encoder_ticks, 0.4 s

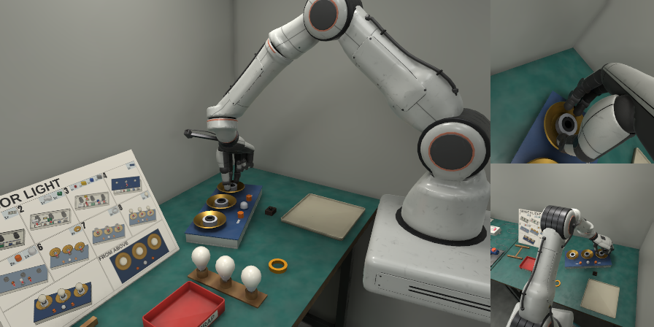R joints 11 43 94 -68 49 96, 677 -241 66, 0 0 -100, 19 -98 0, 46, tips 21 33 176, 34 100 178, 9 100 178, -14 58 92, -30 55 83. Torso joints 576. Base. Camera 151 775 594, 39 -84 -37, -91 -41 -1
2177,2536,3113,1271,2609,3146,46,21,33,176,34,100,178,9,100,178,-14,58,92,-30,55,83,576,0,0,2048

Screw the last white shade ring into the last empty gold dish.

2258,2467,3243,1126,2231,3087,36,21,38,176,34,95,178,9,94,178,-14,57,94,-30,56,84,576,0,0,2048
